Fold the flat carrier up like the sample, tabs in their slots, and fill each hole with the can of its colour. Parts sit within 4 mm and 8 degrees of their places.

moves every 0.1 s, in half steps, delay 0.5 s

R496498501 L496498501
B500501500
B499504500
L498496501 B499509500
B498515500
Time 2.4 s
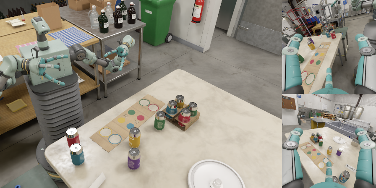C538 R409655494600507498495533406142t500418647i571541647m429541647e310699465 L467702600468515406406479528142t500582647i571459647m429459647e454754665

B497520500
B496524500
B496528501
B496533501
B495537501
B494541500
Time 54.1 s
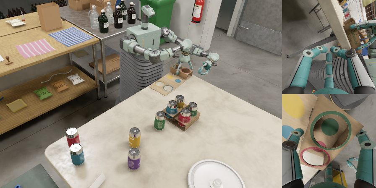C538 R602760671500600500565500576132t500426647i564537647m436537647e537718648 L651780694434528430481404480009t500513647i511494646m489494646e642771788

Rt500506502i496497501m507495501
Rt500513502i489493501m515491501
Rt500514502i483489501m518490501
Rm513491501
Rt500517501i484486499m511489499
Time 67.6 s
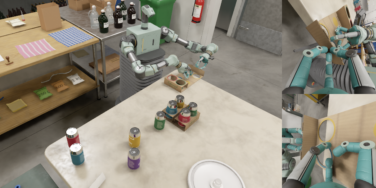C538 R619767664575565514437576487011t500499647i517509609m483510609e510745633 L635759678442553439463415462009t500512646i511494646m489494646e648759774

L482528483508500494500t500494498
hold
Li501499501
Li502499502m498499502
Lt500499500i502498502m498498502
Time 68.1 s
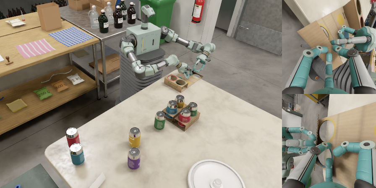C538 R619767664575565514437576487010t500500647i517509609m483510609e510745633 L629762673448566445454425453013t500519649i511494646m489494646e649755767

hold
Li503498502m497498502
Lm497497502
Li503497502
Lm496497502
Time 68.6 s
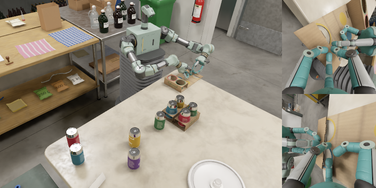C538 R619767664575565514437576487010t500500647i517509609m483510609e510745633 L628764671449568447453427451008t500514647i510495646m490495646e648755765

hold
Li504497502
Rt500522484 Lm495497502
Li504496502m495496502
L498504501
L504492507495500503500i505496502
L515480514491500508500
L525474526484500516500
L532476534479500522500
L540486541475500524500i501498501
L545496545475500524500i499500500m501500500
Rt500521485 L541506542479500522500i497502499m502502499
L534510535483500518500m503502499
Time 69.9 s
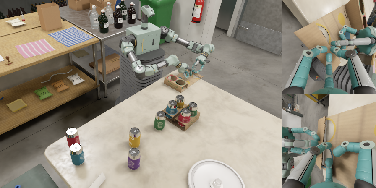C538 R619767664575565514437576487010t500500647i517509609m483510609e510745633 L629762672448566445454425453012t500513647i513493647m487493647e648755766

L519508521i498502499
hold
hold
hold
hold
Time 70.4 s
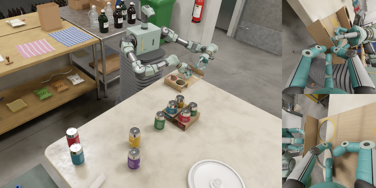C538 R619767664575565514437576487010t500500647i517509609m483510609e510745633 L637759681439546436468411467014t500513647i514491648m486492648e647761777

hold
hold
hold
hold
R494512502 L497514499493500504500
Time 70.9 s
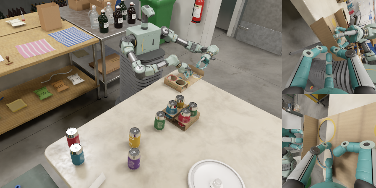C538 R619767664575565514437576487010t500500647i517509609m483510609e510745633 L640760683437541434472409470011t500513647i512493647m488493647e646762780

R496498501t500521486 L497532502488500511500
R493480497 L494554502484500516500e471558507
R485470488t500516488 L494562502484500516500e467560505
R468472471 L488568496487500513500
R454478454t500493505 L484564491490500510500
R448492448t500484511 L474552479491500508500
R454500454t500483511 L464538469491500508500
R470508470t500488507 L460524462491500508500
R485512486 L461516464493500507500
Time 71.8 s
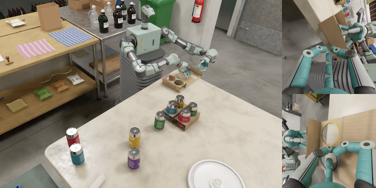C538 R618764663573567515434574487022t500518635i517509609m483510609e511742632 L639768683434531431479405478011t500513647i512493647m488493647e643770781

R493516497 L473508475
R496516501
R493518500
R488520501
R484522498
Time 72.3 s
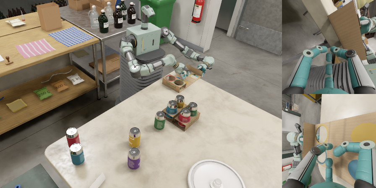C538 R610763653573567514434574487012t500502645i517509609m483510609e501741629 L634779678432520429486402485011t500513647i512493647m488493647e637779779

R482524498
R487522499t500504499
Rt500505498
Rt500507497m501500500
Rt500508496i499501500m501501500
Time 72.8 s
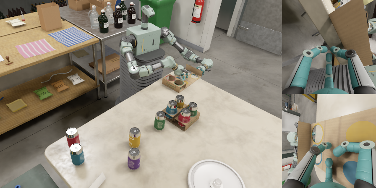C538 R608767653573567514435575487011t500498647i517509609m483510609e498744629 L631780675432518429488402487011t500513647i512493647m488493647e635782776

Rt500510496
Rt500511495 L497496499
Rt500512494i499501499 L488484501498498501500
Rt500513493 L481468501
Rt500514493 L477456501
Rt500515492 L480448499
Rt500515491 L485444496501500497500
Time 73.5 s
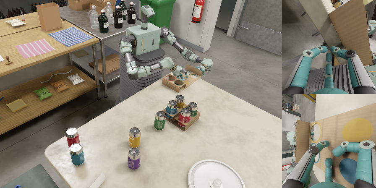C538 R607768653574566514436575487014t500493650i517509608m483509608e497745628 L631780675432518429488402487011t500513647i512493647m488493647e635782776

Rt500516491 L486442493502500496500
Rt500517490i500500501 L485442488507500493500t500503501e515476480
L483442485510500490500
Rt500518490 L479446480514500485500t500504501
L474450476518500483500t500504501
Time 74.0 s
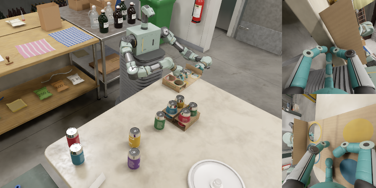C538 R607767653574565515436576487013t500494649i516510608m484510608e497745628 L628772675433517428488401487009t500511646i512493647m488493647e635781777

Rt500519489 L471456471521500481500t500505501
Rt500520488 L467460469523500480500
Rt500520487 L466468468521500478500t500504502
Rt500521487 L467474469520500479500t500505502
Rt500521487 L471482471517500482500
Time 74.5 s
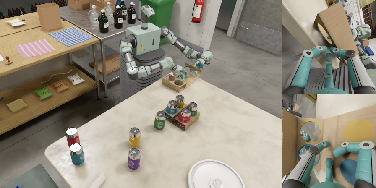C538 R607767653574565515436576487012t500495649i516510608m484510608e497745628 L625762672434526430482404481009t500511646i512493647m488493647e639776774

R493522500502500506500t500521486 L476486475514500485500t500504502
Rt500521486 L484492484
Rt500521486
R491522501t500522486
Rt500522485 Lt500504502
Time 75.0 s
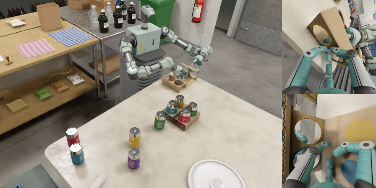C538 R607767653575565514436576487011t500497648i516510608m484510608e497745628 L618755666440548436467413465010t500513646i512493647m488493647e645762763

Rt500522485 L496498498
Rt500522485
hold
Rt500522484
Rt500522484
Rt500523484 L497500499
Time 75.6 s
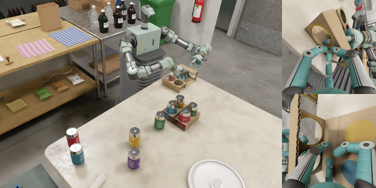C538 R607767653575565515437576487010t500498648i516510608m484510608e497745628 L617754664442553438464415462011t500514647i512493647m488493647e645759760

L503504505496500505500t500502501
L511510512490500510500
Rt500522484 L520522523481500518500
L527532530477500523500
L530546533474500525500t500501501
L530554533475500524500
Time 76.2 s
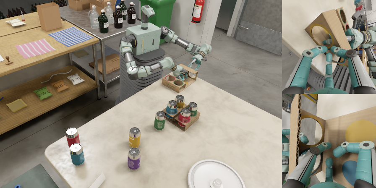C538 R607767653575565515437576487010t500499647i516510608m484510608e496745628 L617754664442553438464415462011t500514647i512493647m488493647e645760760

L531556535479500519500t500499500
L532554536484500516500t500498499e473546538
L527556530e477536527
R494524502 L516564520494500506500t500499499e481530518
R498518504 L507562510e485522510
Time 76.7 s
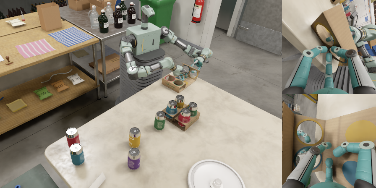C538 R607767653575565515437576487009t500500647i516510608m484510608e496745628 L622762670435531431478405477012t500515648i512493647m488493647e641773771

R506512508 L502556503e486518505
R518510519 L500534500
R527512533
R531516546
R535520551 L497498502
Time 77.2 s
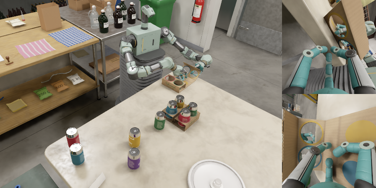C538 R607767653575565515437576487010t500501646i516510608m484510608e497745628 L628775676433520429486402485011t500513647i512493647m488493647e636781778

R539522554t500507494
R541522554t500503499
R543522553t500498504
R540522552t500493509
R535524544t500489512
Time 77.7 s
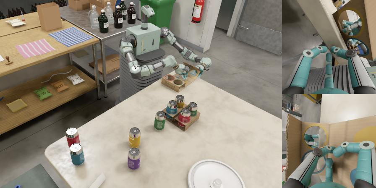C538 R612765657574566514436575487020t500516635i516510608m484510608e502743630 L628779676433520429486402485011t500513647i512493647m488493647e634782778

R528522534t500486515
R517522522t500485515
Rt500484515
Rt500489509
Rt500489507
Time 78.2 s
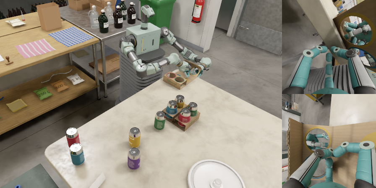C538 R620765666573567514434574486025t500523627i516510608m484510608e513742634 L628779676433521429486402485011t500513647i512493647m488493647e634782778

Rt500490505
hold
hold
Rt500500501
R499500503t500501500i501500500 Lt500502500i502499500m498499500
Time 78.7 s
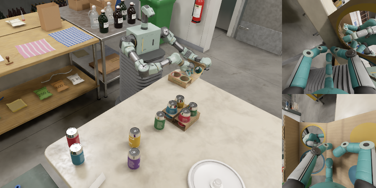C538 R624767670573567515435574487010t500499648i516510608m484510608e517743636 L628780676433520429486402485011t500513647i512493647m488493647e634782778

R497486502t500502500 L496498501500498500500
R494466502t500502499 L494500502t500504500i503498500m497499500
R482442498t500503499 L492500503500496500500t500505500i503498500m497499500
R467424491499502503500t500505497 L492500503m497499500
R448412473499508503500 L491498501t500504500i503498500m496498500
R436408456499516506500 L491498501501498497500i503498500m497498500
R429412437499526506500t500501499 L491500501502496499500t500504500i504498500m496497500
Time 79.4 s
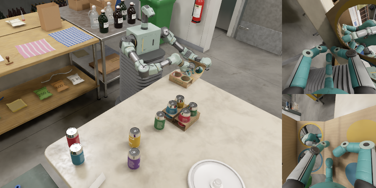C538 R624767670573567515434574487013t500494650i517510608m484510608e517742636 L628780676433520428486402485014t500515647i513492647m487492647e634783779

R426422427500534507500 L491500501
R422448417500540507500 L492500503500496500500t500504500i504498500m496497500
R421472416500544507500 L492500503
R420494414500546507500 L494500502500496500500t500505500i505497500m495498500
R424504416503546508500 L493500500
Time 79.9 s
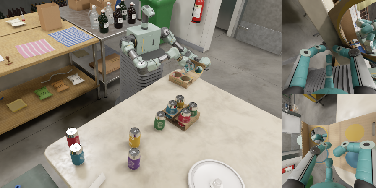C538 R615750664572569510432573491010t500500647i517510608m484510608e510729630 L627780676435521427486402485025t500521647i517490647m482490647e633784780

R432518425503544508500
R445530440502538506500
R466544465499530506500
R484550484501520504500
R496536498499512503500
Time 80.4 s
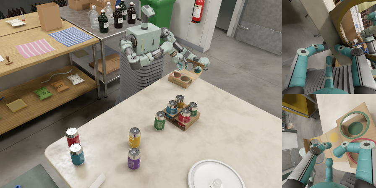C538 R598742645568572488429569513010t500500647i517510608m484510608e495720626 L626781676437521425487402484037t500527647i523487647m477487647e632785782

hold
hold
R497498502 L497496502
hold
hold
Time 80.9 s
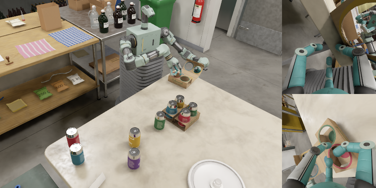C538 R590750635560575474431566531010t500500647i517510609m484510608e491723625 L625781676437521425487402484041t500528647i525486647m475486647e632785782

R497504502
R497510502
R496514501
R496514501
hold
hold
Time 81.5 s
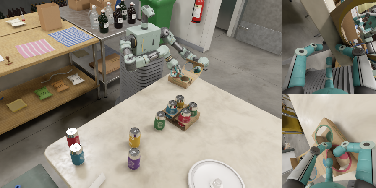C538 R590752635560575472432566532010t500500647i517510609m484510608e491723625 L625781676437521425487402484041t500528647i525486647m475486647e632785782

Rt500502499
Rt500503499
hold
R497510499t500503499 L497498502499498498500
R497514499 L490498507499494498500
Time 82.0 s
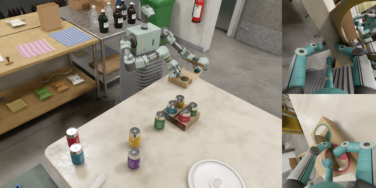C538 R589753635560575472432567531011t500498648i517510609m484510608e491724625 L625781677437521425487402484041t500528647i525486647m475486647e632785782

R497518499t500504498 L485494513500490500500
R497520499 L486482515
R497524499 L492470510
R497524499t500505497 L499462506502498499500
R497526499t500506497 L500458500
R499528498t500507497 L497458495502500496500
R497528499 L494456492
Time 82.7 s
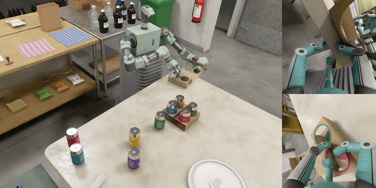C538 R589753635561574472433567531011t500498648i517510609m484510608e491724625 L624781677439521423487402484041t500528647i525486647m475486647e631786784

R497530499t500508497 L490458490503500498500t500505502
Rt500508496 L489458488t500507502
Rt500509496 L490458490502500499500t500509503
Rt500510495 L494458492t500510503
L496458493
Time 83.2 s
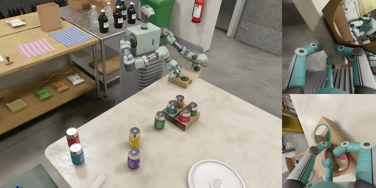C538 R589753635562573471433568531011t500497648i517510609m484510608e490725625 L624773679441523422486403482038t500524645i525486647m475486647e634783785

Rt500511495 L494460492502500499500t500510502
L488468486507500496500
Rt500511494 L483474482513500491500
Rt500512494 L480482477520500487500e523464463
L479488473524500482500t500502501
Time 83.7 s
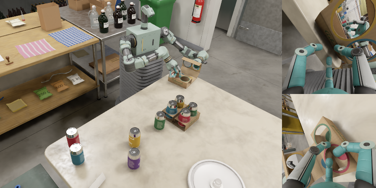C538 R589753635562573471434568530011t500497648i517510609m484510608e490726625 L622765677442524423485403481039t500526646i525486647m475486647e637779782

R497532499t500512493 L480494475529500478500t500501500
L483498478532500476500t500499500
Rt500513493 L486498483532500476500t500498500
Rt500513493 L486496483532500476500t500496500
L486492483532500476500t500495499
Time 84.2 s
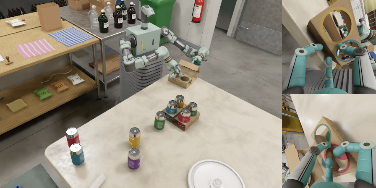C538 R589753635562573471434568530011t500498648i517510609m484510608e490725625 L620758674443533425480406474044t500533647i525486647m475486647e641773777

L486490483534500475500t500495499
Rt500514492 L487488485534500475500t500495499
L487488485532500476500t500496499
L487490485529500478500t500496499
Rt500515491 L487494485524500482500
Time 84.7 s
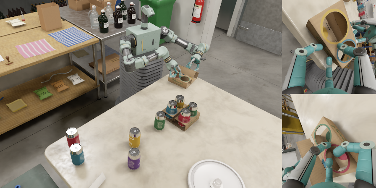C538 R589753635562573471434569530011t500498648i517510609m484510608e490726625 L617758670451558435465419454044t500533648i525486647m475486647e647759767

hold
hold
Rt500515491 L498500497502500499500m501501499
Rt500516491
Lt500499500
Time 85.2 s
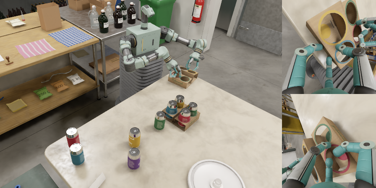C538 R589753635562573471434569530011t500498648i517510608m484510608e490726625 L615756668463579451453439437041t500528646i525485647m475485647e649744755

hold
Rt500516490 L498500497502500499500m500502500
L497500495503500498500
L497502495
Rt500516490 L497506495
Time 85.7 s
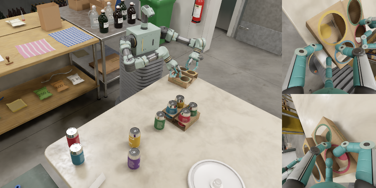C538 R590753635562573471434569530010t500499647i517510609m484510608e490726625 L615756667466582455451443434041t500528646i525485647m476485646e649742753

L498510497
L498512497t500499500
Rt500517489 L499512498
L499510498
hold
L498504497t500497499
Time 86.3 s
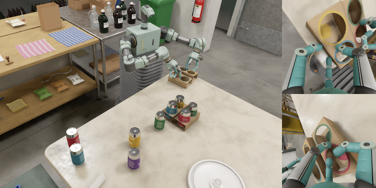C538 R590753635562573471434569530010t500499647i517510609m484510608e490726625 L615756667467583456450445433041t500528647i525485647m476486646e649741752

Lt500496499
Rt500517489
L498504497
Lt500496499
Rt500517488 Lt500495499
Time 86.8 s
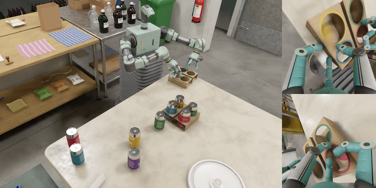C538 R590753635562573471434569530010t500499647i517510609m484510608e490726625 L614757667467583456450444434042t500530647i525485647m476486646e649742752

R494532499 L498500497
R499528498 L498482497
R501524497 L497458499
R504520495t500517489 L502424503m500502500
R504518495 L505398511t500505500i503499499m496500500e504436488
R501518497 L515376522t500507501i503499500m496499500e504422492
R495520496e506506501 L520364525500498500500m498498500e502412496
R476520482t500511493e481514496 L527370511501482497500t500507500i505497500m496496500e500438500
R457522461t500510494 L527386486502466496500t500504500i503498500m497497500e489410481
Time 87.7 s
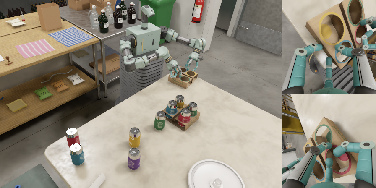C538 R591753635562573471433568530011t500502645i517510609m484510608e491725625 L614754666467583456450445433039t500525646i525485647m475485647e649738751

R429522435t500509495 L522422454504446495500t500507500i507496500m493496500e481428465
R411522415t500508495 L518450427504434495500t500503500i503498500m497498500e475440452
R401522403t500507496 L515478415498426497500t500508500i507496500m493496500
R399522401t500506496 L517488411493422497500t500503500i503498500m497498500
R402522402t500505497 L519494414489422498500t500508500i508496500m493496500
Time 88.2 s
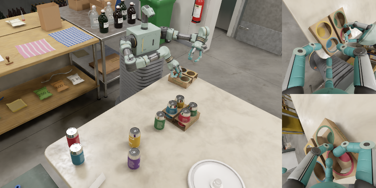C538 R591753634561574472433567530014t500506643i517510609m484510608e492724625 L618730670468583455452445432049t500533647i528484647m472484647e650723750

R401522403t500504498 L519498414487424499500t500503500i503498500m497498500e467480448
R401522403t500503498 L517500421484432498500t500509500i508495500m492495500e470474460
R399520401t500504498 L513502431483442500500t500503500i503498500m497498500e473472463
R399520401t500505498 L510502447486456500500t500508500i508496500m492496500e479476476
R401518403t500506497 L507504464488468501500t500506500e484478484
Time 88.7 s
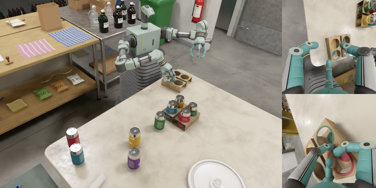C538 R575753618561574472433567531014t500506643i517510609m484510608e472727624 L624719656494584446488446417066t500542647i536480647m464480647e645712740

R401518403 L504502481493482500500e490488490
R402518405
R401516403t500509495
R402516405t500510494
R401516403
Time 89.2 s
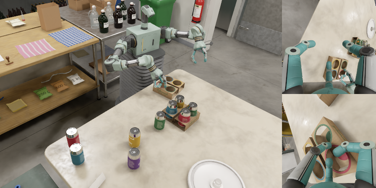C538 R555753597561574472433567531010t500500647i517510609m484510608e453728627 L629719640523578442527437427083t500550647i543475647m457475647e638706731

R401516403t500510494
R401518403
R403518406
R417518421t500509494
R433518437
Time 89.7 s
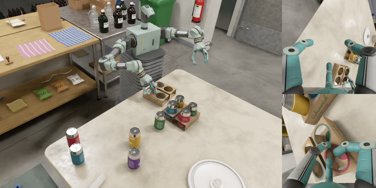C538 R533753575561574472433567531010t500499648i517510609m484510608e441728630 L630719637527576441532435431093t500555647i547473647m453473647e637705730

R457518461t500510494
R477514480
R492498491
R501478494t500509495
R502450499502500503500
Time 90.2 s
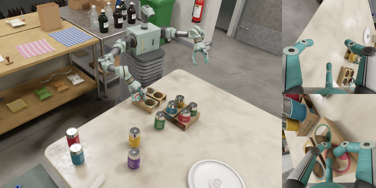C538 R516753557561574472433567531010t500499647i517510609m484510608e442727630 L630719637527576441532435431093t500555647i547473647m453473647e638705730

R503422515t500503499
R499400552t500494504
R496394590t500492505
R490396618
R488402629501500502500
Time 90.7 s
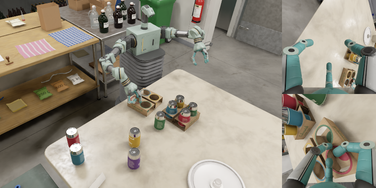C538 R511752551560575472432566532014t500507642i517510609m484510608e445724629 L630719637527576441532435431093t500555647i547473647m453473647e638705730

R488410636
R490416639502500503500
R490424639
R491432637
R491446615
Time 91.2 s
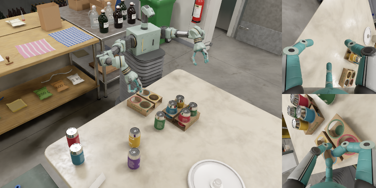C538 R510732566560575472432566532010t500501646i517510608m484510608e435717634 L630719637527576441532435431093t500555647i547473647m453473647e638705731

R493462587503498501500
R496478548
R500488522
R502496506501500502500
hold
